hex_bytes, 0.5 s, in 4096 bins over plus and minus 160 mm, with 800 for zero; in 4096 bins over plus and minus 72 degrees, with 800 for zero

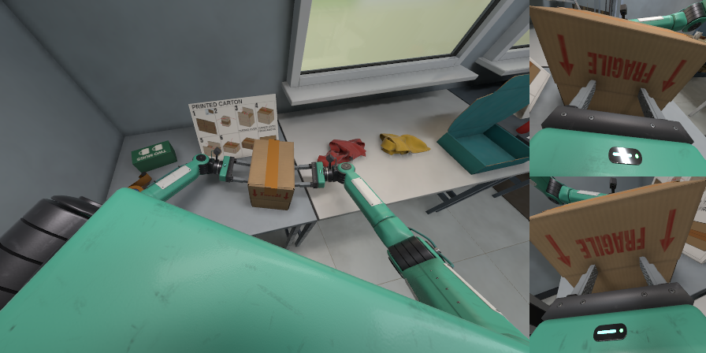R 139 662 442, -97 21 8, 8 0 100, 79. L -74 659 460, 98 21 -6, -6 0 -100, 80. Base. Camera 1565, 0 83 55, 100 0 0

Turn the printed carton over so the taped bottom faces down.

8267FD88B8008008004718167FD8887F98007FF457800800800
